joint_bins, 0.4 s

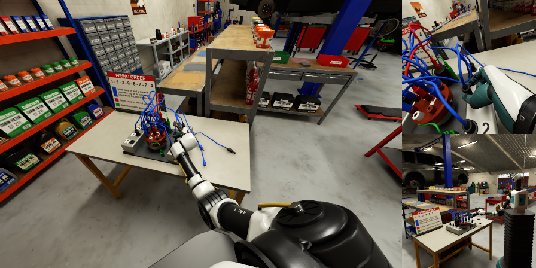R joints 28 -2 68 -17 -37 84, 692 -226 138, 66 45 -60, 54 -84 -3, 6, tips 17 33 123, 15 64 125, 7 45 63, -11 43 56, -22 42 51. Torso joints 435. Base. Head -30 42. Camera 66 -45 725, 64 -37 -67, -50 -87 0

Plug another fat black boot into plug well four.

124 127 125 116 140 134 0 128 128 128 128 128 128 128 128 128 128 128 128 128 128 128 128 128 128 128 128 128
